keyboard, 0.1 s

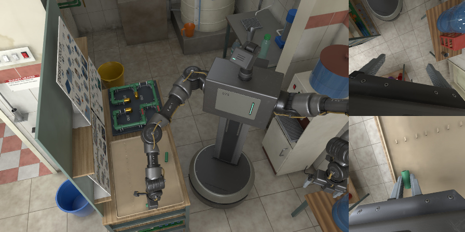R -189 1529 498, -21 98 -5, -22 0 98, 19. L 583 1151 430, 0 100 0, 92 0 -38, 110. Camera 1549, -3 81 59, 100 3 0

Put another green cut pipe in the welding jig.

R> r8 x10
